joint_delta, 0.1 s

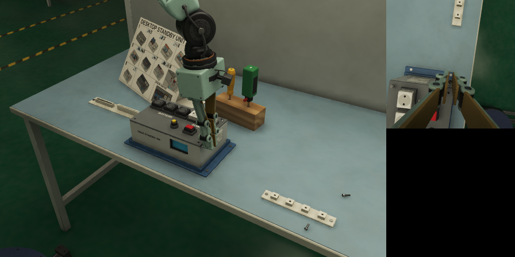R joints 50 46 101 -10 27 49, 543 -643 125, 0 -13 -99, -100 -1 0, 8. Torso joints 187. Base. Camera -196 -1096 759, 68 47 -56, 56 -83 -2

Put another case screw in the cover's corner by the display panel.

R497494505504504499499 B500500500
